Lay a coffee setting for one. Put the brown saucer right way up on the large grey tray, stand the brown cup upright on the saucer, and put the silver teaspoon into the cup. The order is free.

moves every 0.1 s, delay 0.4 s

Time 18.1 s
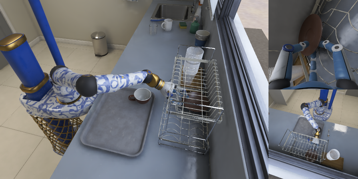C544 R567672409585547478454588512028t500478647i519512647m481511647e450618377

Rt500505500
Rt500505500
Rt500505500
Rt500505500
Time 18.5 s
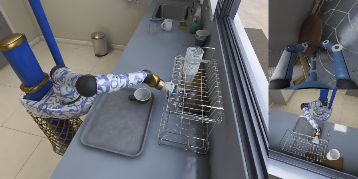C544 R567672409585547478454588512024t500485647i519512647m481511647e450618377

Rt500502500i500499500m501499500
Rt500505497i492495497m509494496
Rt500512491i482489490m519488489
Rt500519486i473484482m527484481
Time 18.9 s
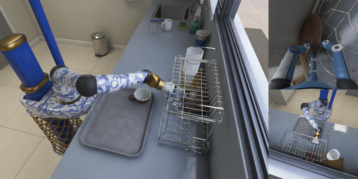C544 R567672409585547478454588512020t500491647i519512647m481511647e450618377

Rt500520486i478484484m522485484
Rt500521486i485485488m515484488
Ri488484490m512484490
Ri488483489m512483489
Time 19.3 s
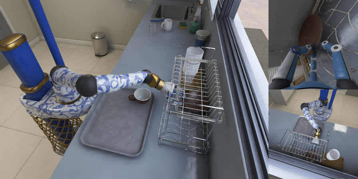C544 R567672409585547478454588512009t500495645i514510645m487509644e450618377

Rt500521485m511482489
hold
R498494500499500499500i489482489m510482489
R495485501499500496500
R486478504499500494500e489492494
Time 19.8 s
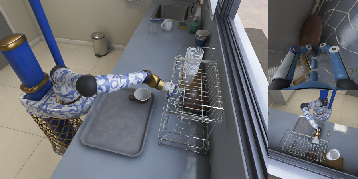C544 R567672409585547478454588512001t500496644i507509642m494509642e450618377

R476477507498500492500i491481489m509481489e484491490
R464480503498499492500i491481490m508481490e475490484
R454486495498496494500e462489476
R447493485499493496500i492481490m507480490e450491471
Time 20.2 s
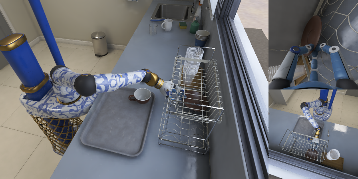C544 R565668409587544478457590511002t500495645i507509642m494509642e449617377

R446498479500491498500e441494470
R447501477500491499500t500523484i493481491m506480491
R447501476500490499500e430502476
R446502475500490499500t500523483i494481491m505479491e423517475
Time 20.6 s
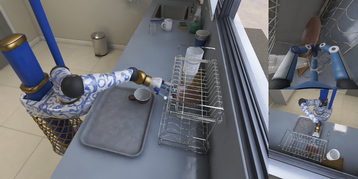C544 R549661409591536480465593507001t500495645i507508642m494508642e438612370

R446502475500490500500e418531478
R447501475500490499500t500524483i496481492m503479492e415536486
R446500476500490499500e414530499
R447500476500490499500e418518512
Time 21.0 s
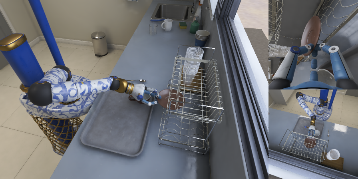C544 R527662399593535493465594503001t500494645i507508642m494508642e412610359

R447501476500489499500i497480492m502480492e425502524
R446501475500489498500
R446501475501490498500
R451505477500491499500e471458541
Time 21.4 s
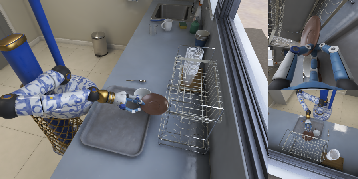C544 R504664389593536505464593498001t500494645i507507643m494507642e377622353

R457512479500492500500t500525482
R468518485500494501500e498479516
R484521492e504495500
R497517498500498501500e505505493
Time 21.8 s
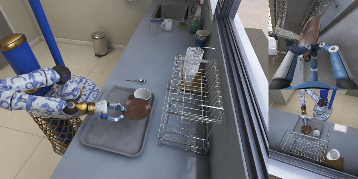C544 R482666380592536518465593493001t500494645i507507643m494507642e350616366

R501509500e503505495
Rt500526481i496481492m502480493e501501499
hold
hold
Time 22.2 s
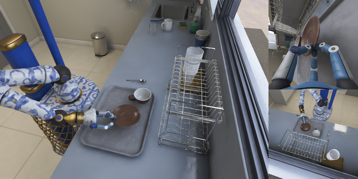C544 R471673375590537524464593490001t500494646i508507643m494507642e347607374

R501503500501501502500
R503507500502502505500
R504509500503502506500
R503509500502502505500
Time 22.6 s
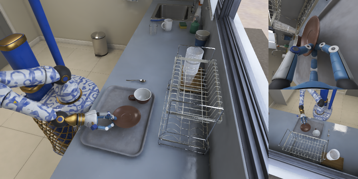C544 R472675375589538525464593490001t500494645i508507643m494507643e348608373

R502508500501501503500
R500508500501500502500t500526480i497481492m501480493
R500505500
hold
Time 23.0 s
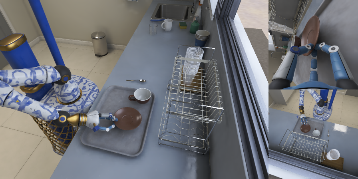C544 R473678375587543524457590493001t500494645i508507643m494507643e351606372

hold
hold
R500500500t500515491i497492497m501491497
Rt500500501i499500500m501500500
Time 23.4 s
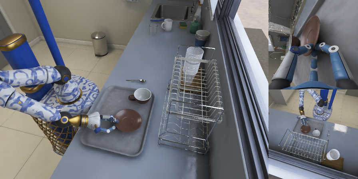C544 R473681375586545524454589494001t500494645i508507643m494507643e353605371

Rt500499500i501500500m499500500
Rt500498500i502500500m498500500
Rt500498499i502500500m498501500
Rt500498499i503501500m497501500
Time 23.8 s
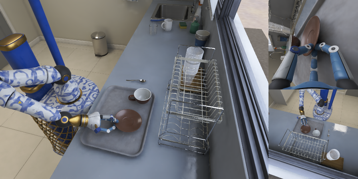C544 R473681375586546524454589494002t500493646i507507643m494508643e353605371

Rt500488500i511505502m488504502
Rt500484501i519508503m480507503
Rt500486501i515506503m478507503
Ri507503501m482505501
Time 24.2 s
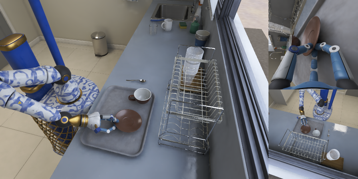C544 R473681375586545524455589494006t500491646i509508643m493509643e353606370

Ri500500501m488503501
Ri498498500m494501500
Rm499499500
Rm502498500
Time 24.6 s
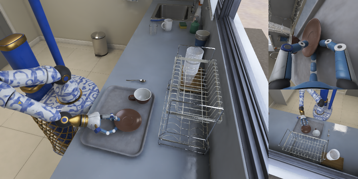C544 R473681375586545524455589494042t500475647i525515646m472517646e353606370

Rm504497500
Rm506497500
Rm506497500
Ri499500500m506497500
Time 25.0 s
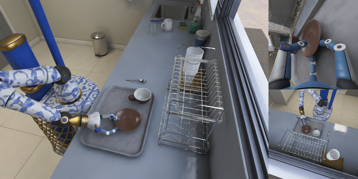C544 R473681375586545524455589494047t500473647i524514646m465519647e353606370

Rm505497500
Rm504497500
R498500499m503498500
R494499498
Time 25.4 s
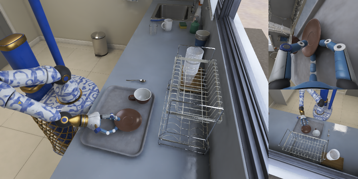C544 R473681375586545524455589494043t500473647i524514646m470517647e353606370

R491499498
R489499498
R489498497
R489497497
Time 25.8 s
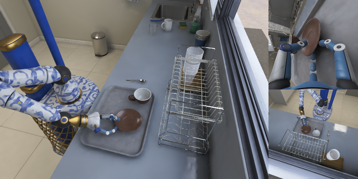C544 R472681374586545524455589494040t500473647i523514646m474515647e353606371

R491498498m501500500
Rm502499500
hold
hold
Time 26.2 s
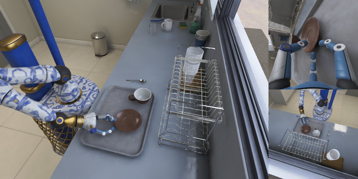C544 R468680373586545524455589494039t500473647i523514646m475514647e351603374

R499488499497499501500t500498500i502501500m498501500
R500476502495498503500m498501500
R508471515494498508500t500498500
R518474529493498513500
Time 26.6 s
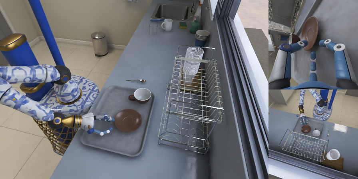C544 R466680373586545524455589494038t500473647i523514646m477513647e350602376

R525480539494498516500
R529484545495499517500
R530486546496500516500
R530487547496500516500e552471564
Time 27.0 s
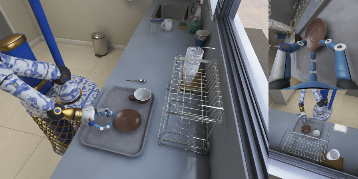C544 R468671376581554522448584487042t500471647i525515646m475514647e355590384

R528489546496499516500e538484550
R525491541496499515500e526493531
R519492531497500512500e516498516
R513494522499500508500e510499508
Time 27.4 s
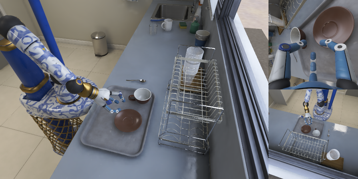C544 R479665395565574517428567480042t500471647i525515646m475514647e379568408

R507496512500500503500
hold
hold
hold
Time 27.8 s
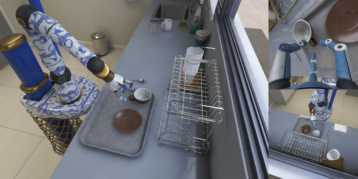C544 R488663410548587513416550477042t500471647i525515646m475514647e392564424

hold
R504506504500504500500
R508513508500508501500
R512518510501510501500
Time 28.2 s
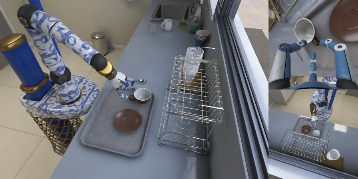C544 R489662412547587513416549477042t500471647i525515646m475514647e393564424

R512520510501510500500
R510520507500507499500
R508518504499504499500e524503519
R507517501
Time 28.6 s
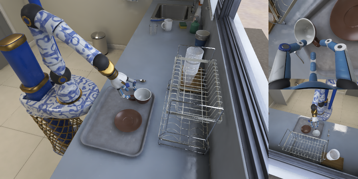C544 R491666414547588509414548483042t500471647i525515646m475514647e396564426

R506515501
R503509500
hold
hold
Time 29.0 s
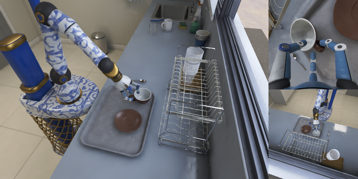C544 R495674416548588505413548491042t500471647i525515646m475514647e406564433

Rt500503500i498499500m503498500
Rt500505500i496498500m505497500
Rt500505500m505497500
Rt500505500i496498500m505497500
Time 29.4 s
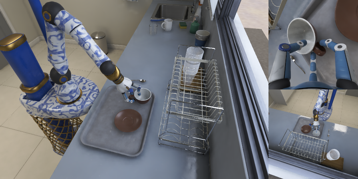C544 R496677416548588505413548491042t500471647i525515646m475514647e412566437

Rt500505500i496498500m505497500
Rt500505500i496498500m505497500
Rt500505500i496497500m505497499
Rt500505500i496497500m505497499
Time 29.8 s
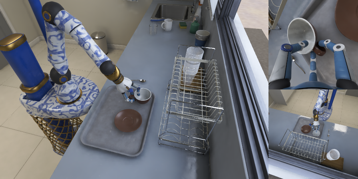C544 R496677416548587505413548491033t500476647i522513646m479512647e412566437

Rt500505500i496497500m505497500
Rt500505500i496498500m504498500
Rt500505500i496498500m502499500
Rt500505500i495498500m500500499
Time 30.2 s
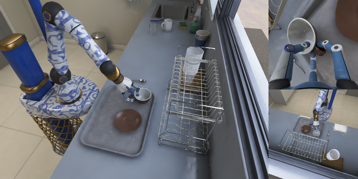C544 R496677416548587505413548491021t500482647i518510647m485508647e412566437

Rt500505500i498499500
Rt500501499i499499499m502499499
Rt500509495i488492493m512493494
Rt500517490i478486485m522487486
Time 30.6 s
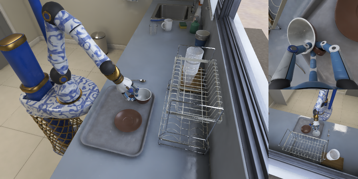C544 R496677416548587505413548491011t500489647i514508647m488507647e412566437

Rt500522485i473483478m527483479
Rt500523485i478483482m522484482
Rt500524485m519483483
Ri480482483m519482483
hold
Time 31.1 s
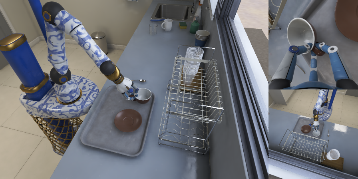C544 R496677416548588505413548491003t500490646i507507645m494506645e412566437

hold
Rt500524484m518481483
Ri481481483
R499498500
hold
Rt500523485m517480484
hold
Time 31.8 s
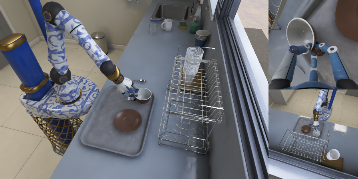C544 R496677416548588505413548491002t500491646i507507644m495506644e412566437

Ri482481484m516480484
R500493500
R499482500
R495475493501500500500
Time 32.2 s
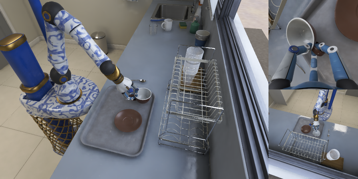C544 R496677416548588505413548491002t500490646i507506644m496506644e412566437

R489476481t500524484i483481485m515480484
R483483469
R478492459
R475498453i484481485m514480484
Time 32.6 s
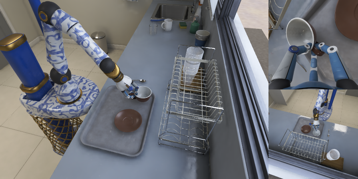C544 R496672416548588505413548491002t500490646i507506645m496506644e408565436

R475500451501500501500
R476500452e524501518
R478498455500500499500t501525483i485481486m513479485
R481502463499500499500
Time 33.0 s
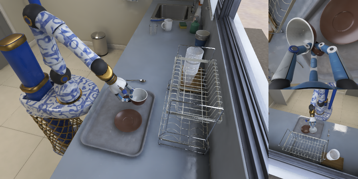C544 R488667402548587506413548491002t500490646i507506645m495505644e398564426

R489508477
R496510490i486481487m512479486
R499505496
R499500499
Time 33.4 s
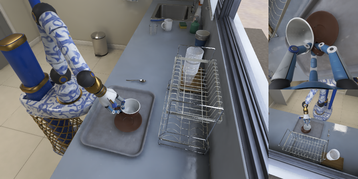C544 R478667383548588507413548492001t500490646i507506645m495505644e405564430

Rt501526483i487480487m511479486
hold
hold
Rt501526482i488480487m510479486
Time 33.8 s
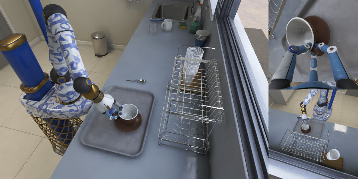C544 R476670379547588507412548492001t500490647i507506645m495505644e414566431

hold
R500500500
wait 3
R499506500t501527482i489480488m509479487
R498512500500500500500
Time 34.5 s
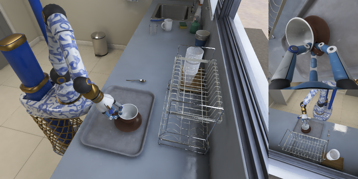C544 R476670379547588507412548492001t500489647i507505645m495505644e414566431

R498513500
R499510500t501521487i489488491m510486491
Rt500507496i497495497m503495497
R500501500t500499500i501500500m499500500e498499498
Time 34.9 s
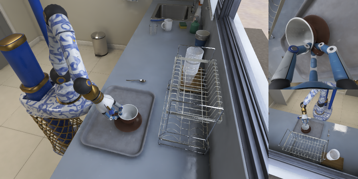C544 R476672379547588507412547492001t500489647i507505645m495505644e415566432

Rt500499500i501500500m499500500
Rt500498500i501500500m498500500
Rt500498500i502501500m498501500
Rt500494500i505502500m494503500
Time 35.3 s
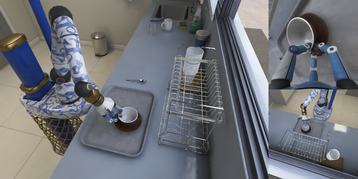C544 R476676379547588507412547492003t500489647i507506645m495505645e420568431

Rt500490500i512506501m486506501
Rt500488500i514507501m482508501
Ri510505501m483507500
Rm493503501
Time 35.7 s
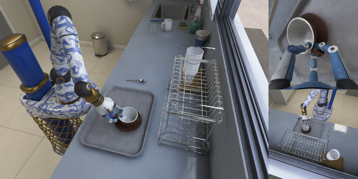C544 R476676379547588507412547492008t500486647i509507645m492507645e419568431

Rm500500501
hold
Rm503499500
hold
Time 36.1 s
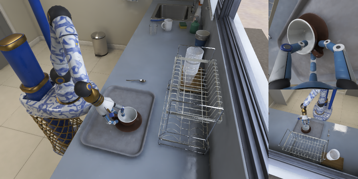C544 R476675379547588507412547492039t500474647i522513646m474515646e419568431

hold
R498491500e494498504
R496482500e486496507
R493475500500500501500e475493505
R493472500e468492501
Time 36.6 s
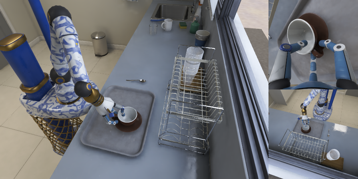C544 R476675379547588507412547492038t500473647i523514646m476514647e419568431

R494476499e475495501
R495484500501500500500
R498492500
hold
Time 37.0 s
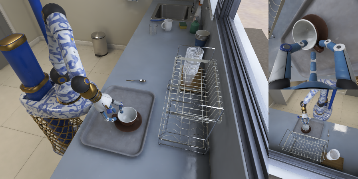C544 R474667379547588506412547492038t500473647i523514646m476514647e413566433

hold
R500499500
hold
hold
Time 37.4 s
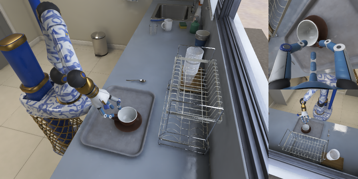C544 R473661379547588506412547492038t500473647i523514646m476514647e407565434

hold
Rt500492502i507504502m493503502
Rt500474505i523512505m478512505
Rt500456502i536520503m463521502
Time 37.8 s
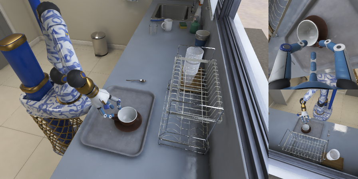C544 R472661378547588507412547492038t500473647i523514646m476514647e407565435

Rt500456497i536521498m461522497
Rt500474496i528516495m473516495
Rt500486496
Rt500494498i507504498
hold
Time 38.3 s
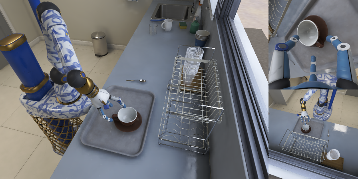C544 R472661379547588507412547492103t500438651i550529651m449529651e407565435

hold
R503502511500499502500t500507500i498499500m502499500
R507503524499498504500t500513500i493496500m507496500
R511503539498496506500t500512500i490494500m510494500
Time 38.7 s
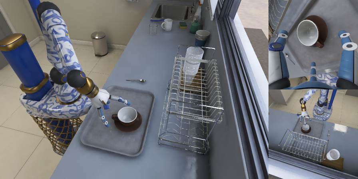C544 R472661379547588507412547492142t500417647i571541647m430541647e407565435

R513504548498495508500t500510500i490495500m509495500
R513505552498495508500t500507500i491495499m509495499e512515550
R514505554498495508500t500505500i491495500m509495500e508517549
R514505555499495508500t500504500i490494500m509495500e503518544
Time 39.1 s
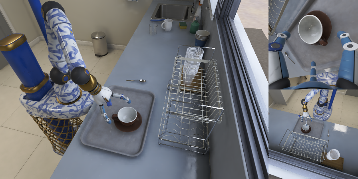C544 R474662385543590506411544490134t500427647i566538647m435538647e410566440

R514505555499495509500t500505500i490494500m510494500
R514505554499495509500t500507500i490494500m509494500
R514505554499495508500t500508500i490494500m509494500
R514505554499495508500t500508500i490494497m510494497e499518529
